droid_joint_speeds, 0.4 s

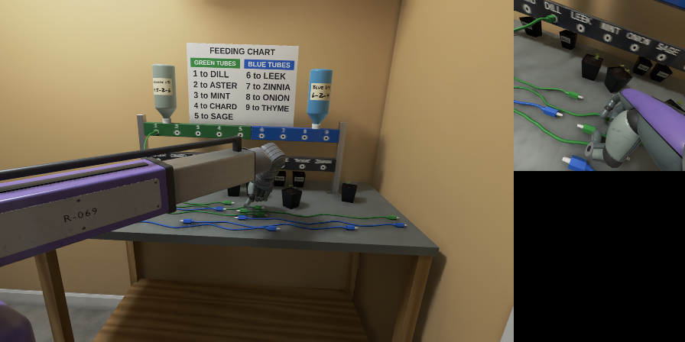R joints 20 91 208 32 -77 -32, 759 -132 27, -21 29 -93, 95 28 -12, 9, tips 18 28 104, 18 68 105, 6 36 87, -8 31 78, -18 32 70. Torso joints 570. Base. Camera -4 -509 402, 87 40 -28, 42 -91 3

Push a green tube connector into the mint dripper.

[-0.02, -0.08, -0.009, -0.01, 0.04, 0.00, 0.90, 0.000, 0.000, 0.000, 0.000, 0.000, 0.000, 0.000, 0.000, 0.000, 0.000, 0.000, 0.000, 0.000, 0.000, 0.000, 0.000, 0.000, 0.000, 0.000]
